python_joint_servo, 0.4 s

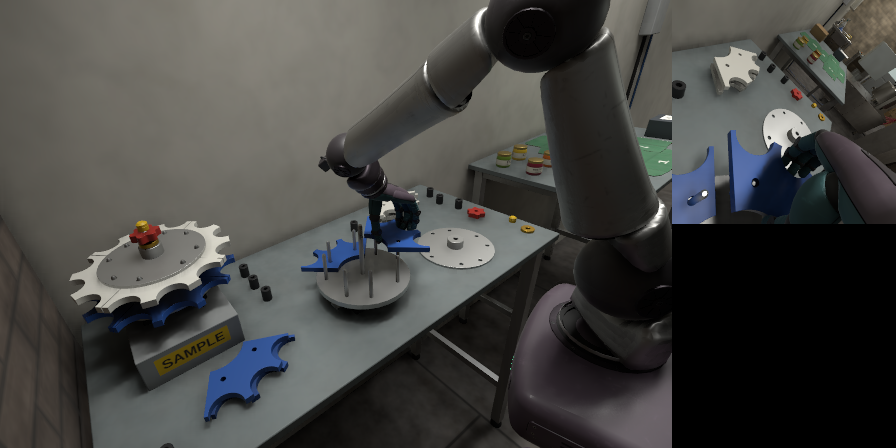R joints -36 28 -40 103 -21 65 108, 464 -77 971, -5 1 -100, -18 -98 0, 55, tips 14 10 124, 20 82 125, 4 77 125, -12 82 121, -28 76 109. Torso joints 645. Base. Camera 112 516 1374, 57 -67 -48, -79 -61 -8
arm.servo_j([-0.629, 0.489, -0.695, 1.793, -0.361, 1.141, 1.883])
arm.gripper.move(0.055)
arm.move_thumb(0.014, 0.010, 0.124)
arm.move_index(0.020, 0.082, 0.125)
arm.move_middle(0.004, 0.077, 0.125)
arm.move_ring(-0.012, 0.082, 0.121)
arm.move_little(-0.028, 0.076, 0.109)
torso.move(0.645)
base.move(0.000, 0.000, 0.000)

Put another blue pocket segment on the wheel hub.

arm.servo_j([-0.600, 0.596, -0.666, 1.831, -0.323, 1.019, 1.922])
arm.gripper.move(0.040)
arm.move_thumb(0.016, 0.033, 0.121)
arm.move_index(0.021, 0.067, 0.123)
arm.move_middle(0.004, 0.071, 0.124)
arm.move_ring(-0.013, 0.079, 0.121)
